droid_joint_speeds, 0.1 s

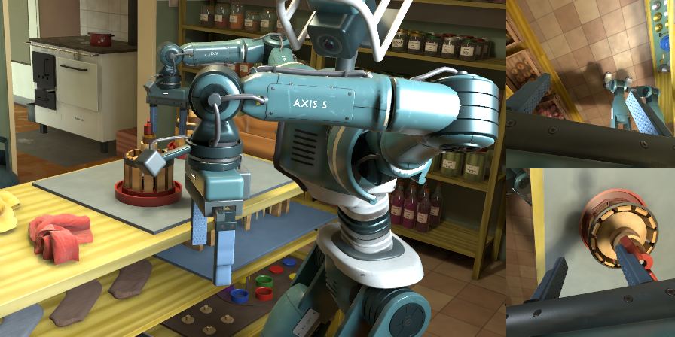R joints 49 112 -50 108 -76 86 -56, 281 -538 1020, 0 -1 -100, 84 -54 0, 70. L joints -20 117 26 97 115 -91 17, 409 430 1100, 0 0 -100, 0 -100 0, 110. Torso joints 390. Base. Camera 603 1144 1446, -31 -90 -29, -95 31 6

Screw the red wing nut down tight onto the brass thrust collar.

[-0.11, -0.42, 0.27, -0.52, -0.24, 0.22, -0.52, 0.36, 0.01, -0.01, 0.00, 0.01, 0.00, 0.00, 0.00, 0.00, 0.000, 0.000, 0.000, 0.00]
